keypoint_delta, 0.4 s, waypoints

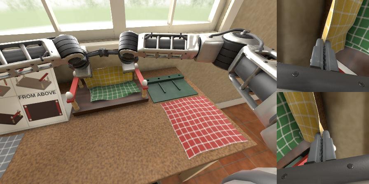R -64 263 486, -17 70 69, -18 -71 68, 2. L -228 261 444, -18 70 69, 17 71 -68, 2. Base. Head -18 42. Camera 409, 0 67 74, 100 0 0

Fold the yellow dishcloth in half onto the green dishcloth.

R508528474497495506496487510 L507529474496489511498495504 B500500500
